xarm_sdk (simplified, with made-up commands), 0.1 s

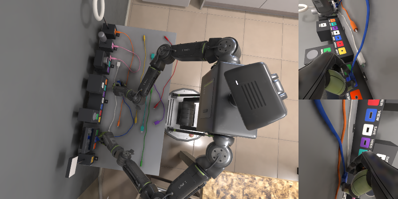R 568 -83 13, 32 -75 -58, 92 39 1, 17, tips 15 25 124, 15 69 126, 6 44 74, -9 40 66, -21 39 59. L 613 271 48, 81 17 -56, -20 98 0, 6, tips 16 -31 124, 16 -60 125, 6 -44 70, -10 -40 62, -21 -39 56. Base. Camera 340 145 1131, 2 -14 -99, -99 -15 1
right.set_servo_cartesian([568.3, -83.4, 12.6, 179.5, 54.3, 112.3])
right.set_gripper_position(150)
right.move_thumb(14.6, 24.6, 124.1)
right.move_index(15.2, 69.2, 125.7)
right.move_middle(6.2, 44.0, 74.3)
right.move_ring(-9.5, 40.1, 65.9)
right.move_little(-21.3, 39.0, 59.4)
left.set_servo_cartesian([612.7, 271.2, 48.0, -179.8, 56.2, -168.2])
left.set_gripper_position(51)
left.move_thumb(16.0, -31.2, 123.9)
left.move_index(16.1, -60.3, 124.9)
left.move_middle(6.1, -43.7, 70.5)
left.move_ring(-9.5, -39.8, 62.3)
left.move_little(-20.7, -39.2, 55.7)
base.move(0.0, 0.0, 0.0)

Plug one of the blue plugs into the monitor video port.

right.set_servo_cartesian([568.0, -83.9, 10.6, 179.9, 54.2, 112.6])
right.set_gripper_position(162)
right.move_thumb(14.7, 24.6, 124.2)
right.move_index(15.0, 72.0, 125.8)
right.move_middle(6.1, 44.0, 74.4)
right.move_ring(-9.5, 40.5, 65.2)
right.move_little(-21.1, 39.0, 59.3)
left.set_servo_cartesian([612.4, 270.3, 47.2, -179.9, 56.1, -168.5])
left.set_gripper_position(0)
left.move_thumb(17.1, -52.5, 116.9)
left.move_index(19.2, -39.7, 116.4)
left.move_middle(6.1, -43.7, 67.5)
left.move_ring(-9.5, -39.9, 60.1)
left.move_little(-20.7, -39.1, 53.8)
base.move(0.2, 0.0, 0.0)
